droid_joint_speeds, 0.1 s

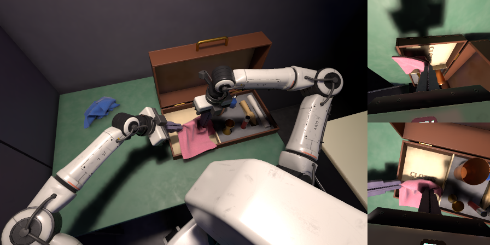R joints 135 55 -114 116 -65 85 -108, 404 -229 932, 12 8 -99, -28 -96 -11, 2. L joints 111 19 -101 91 -49 48 138, 443 -128 935, -3 -68 -74, 97 -18 13, 3. Torso joints 208. Base. Camera 127 81 1584, 42 -32 -85, -61 -79 -1

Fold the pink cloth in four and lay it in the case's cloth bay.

[-0.29, 0.01, -0.07, -0.24, -0.30, -0.19, -0.32, 1.00, -0.28, -0.28, 0.01, -0.60, 0.04, 0.14, -0.32, 1.00, 0.000, 0.000, 0.000, 0.00]
